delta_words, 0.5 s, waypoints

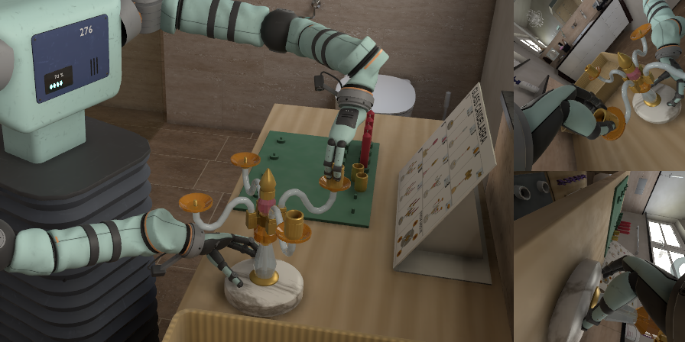R 1 783 1038, 74 59 -32, 45 -8 89, 80, tips 2 -6 103, 13 88 104, 3 85 105. L 155 573 1061, -3 100 -1, 29 2 96, 20, tips 17 -23 104, 20 -56 105, 4 -56 105. Base. Camera 818, 1 48 88, 100 -2 0

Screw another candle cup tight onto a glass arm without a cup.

R down 6 near 2 cw 1 tipleft 1 close 1t510500501i505497501m501499500 L right 1 near 2 cw 5 close 15t492476490i498512496m500513495 B500500500
